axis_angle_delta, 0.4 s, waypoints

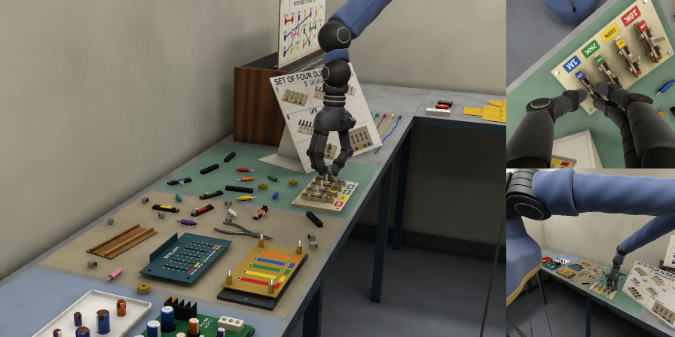R 380 -614 901, 4 9 -99, 95 30 7, 10, tips 0 -17 176, 15 16 177, -15 15 177. Base. Camera 902 998 1465, -18 -93 -32, -98 18 2

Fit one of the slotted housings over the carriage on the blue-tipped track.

position: 0.0 0.0 0.9; rotation: -0.89 0.45 -0.05 0.2; gripper: 1.3; thumb: 0.0 -0.1 0.1; index: 0.0 0.2 0.0; middle: 0.0 0.2 0.1
base: 0.0 0.0 0.0
